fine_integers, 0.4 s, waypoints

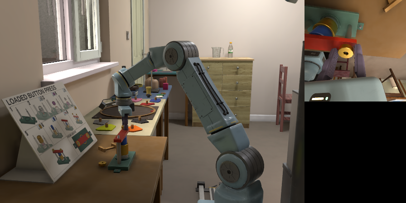R 492 -337 139, 0 0 -100, 35 -94 0, 37. Camera 216 930 491, 12 -97 -19, -99 -12 -1
49245,-33743,13896,30897,5528,42,3676

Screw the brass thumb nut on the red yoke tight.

50367,-32684,13955,25246,18681,85,3676
